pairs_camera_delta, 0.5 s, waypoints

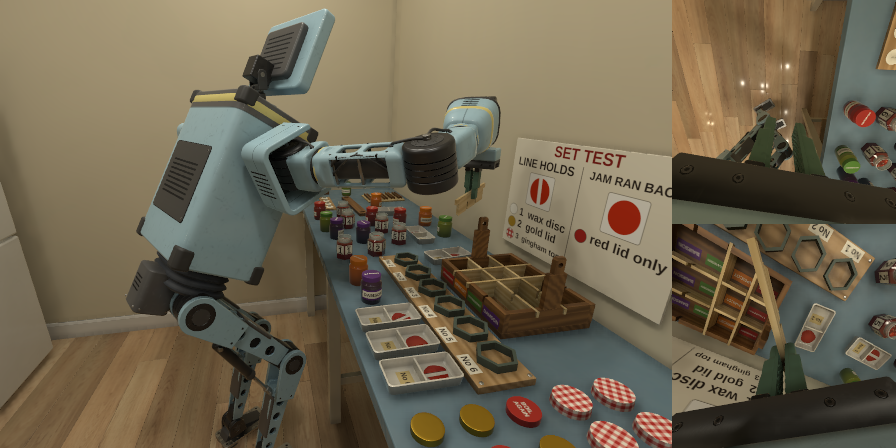R 358 -80 930, 3 94 34, -78 -19 59, 5. L -270 -238 1446, 0 95 32, 100 0 -1, 22. Base. Camera 460, -1 -95 -32

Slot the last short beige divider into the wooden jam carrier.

R: position x=+58 y=+68 z=-156 rotation rx=+0.8 ry=+32.3 rz=+9.2 grip=-5 | L: position x=+0 y=+0 z=+0 | base forward=+0 left=+0 turn_left=+0.0
